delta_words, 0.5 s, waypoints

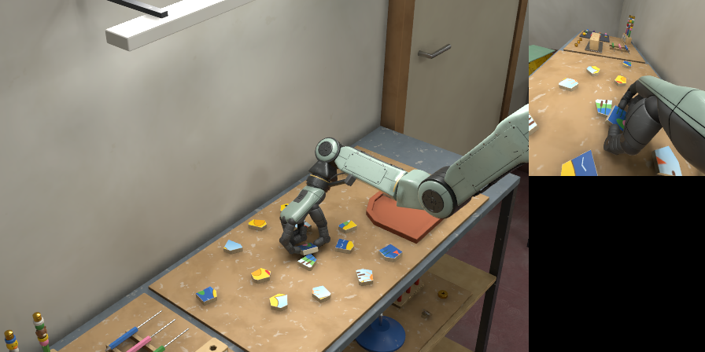R 82 1206 1507, 14 92 -36, -90 -3 -44, 23, tips 23 27 128, 23 85 130, 8 53 85, -13 48 76. Base. Camera 1227, -1 54 84, 100 2 0

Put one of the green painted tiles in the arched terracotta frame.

R left 1 up 5 tipaway 19 tipleft 7 close 15t500506499i500494499m500500493r500501494 B500500500
